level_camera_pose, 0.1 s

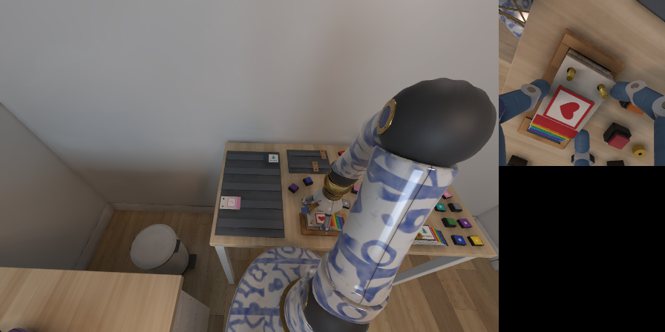R 247 689 329, 0 100 0, 5 0 100, 69, tips 0 -45 147, 35 21 146, -35 21 147. Base. Camera 743, 0 78 62, 100 0 0
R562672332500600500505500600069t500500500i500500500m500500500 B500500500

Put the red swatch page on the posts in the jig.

R562672332500600500505500600072t500499500i501501500m499501500
